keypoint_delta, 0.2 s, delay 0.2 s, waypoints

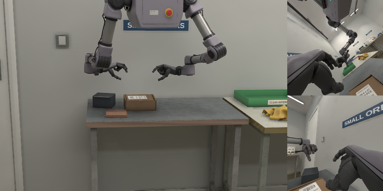R 96 453 2631, -81 58 -8, -48 -58 66, 38, tips 15 10 124, 24 83 125, 5 44 74, -11 40 66, -27 38 60. L -134 443 2594, 77 63 14, -63 77 -3, 50, tips 15 -14 125, 23 -80 125, 5 -79 125, -11 -40 66, -27 -37 59. Base. Camera 671, 0 22 98, 100 -1 0

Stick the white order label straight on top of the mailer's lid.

R504495503502503495498497501t500499500i500500500m500500500r500500500l500500500 L495495501496507499507493500t500505500i500496500m500496500r500499499l500499498 B500500500
